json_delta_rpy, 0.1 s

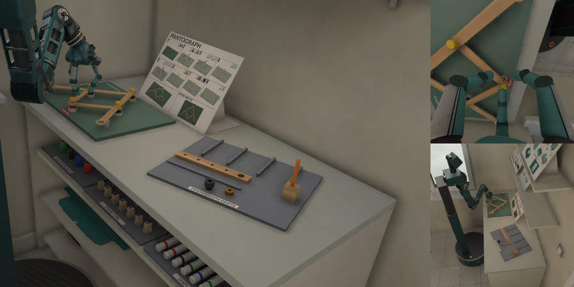R 390 82 893, 1 1 -100, -74 68 0, 36, tips 0 -27 152, 23 13 152, -23 13 152. Base. Camera -629 -916 1393, 82 38 -43, 47 -88 12

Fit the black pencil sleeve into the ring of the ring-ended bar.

{"arm": {"position": {"x": -4.3, "y": -23.6, "z": 2.3}, "rotation": {"roll": 0.1, "pitch": -0.1, "yaw": -1.5}}}
